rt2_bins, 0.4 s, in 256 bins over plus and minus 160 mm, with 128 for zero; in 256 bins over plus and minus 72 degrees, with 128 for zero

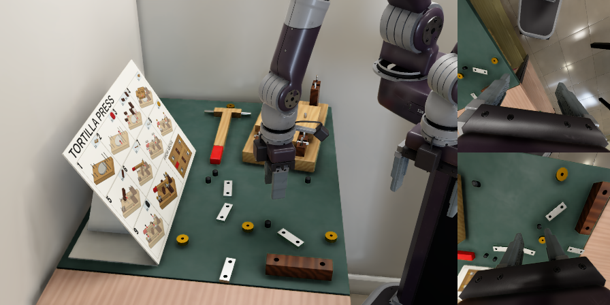R 409 -271 961, -1 -1 -100, 58 81 -1, 43. L 351 14 1056, 0 0 -100, 0 100 0, 94. Base. Camera 1078 224 1602, -60 -57 -56, -68 73 -1

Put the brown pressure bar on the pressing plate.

0 170 189 118 128 127 109 138 128 128 128 128 128 128 0 128 128 128
